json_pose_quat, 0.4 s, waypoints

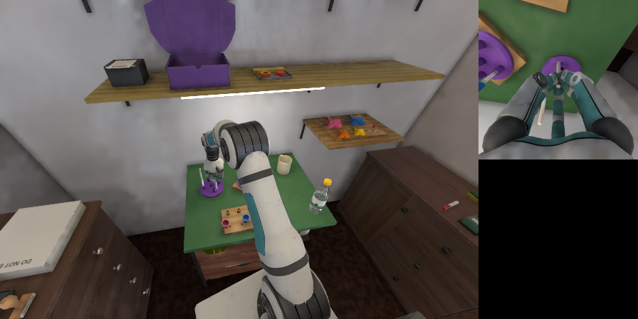R 677 -10 955, 0 0 -100, 81 59 0, 4, tips 0 -9 148, 9 -3 147, 6 8 148, -6 9 148, -10 -3 147. Base. Camera 21 152 1669, 69 -31 -66, -42 -91 0
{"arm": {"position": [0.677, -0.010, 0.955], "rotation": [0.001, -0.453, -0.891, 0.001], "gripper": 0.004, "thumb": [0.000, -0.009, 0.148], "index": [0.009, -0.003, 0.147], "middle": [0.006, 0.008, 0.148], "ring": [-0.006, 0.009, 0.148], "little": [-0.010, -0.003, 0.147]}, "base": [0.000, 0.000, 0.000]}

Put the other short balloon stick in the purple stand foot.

{"arm": {"position": [0.704, 0.000, 0.948], "rotation": [-0.002, -0.453, -0.891, 0.000], "gripper": 0.000, "thumb": [0.000, 0.004, 0.141], "index": [-0.001, 0.001, 0.141], "middle": [-0.004, -0.004, 0.138], "ring": [0.004, -0.005, 0.137], "little": [0.005, 0.001, 0.138]}}
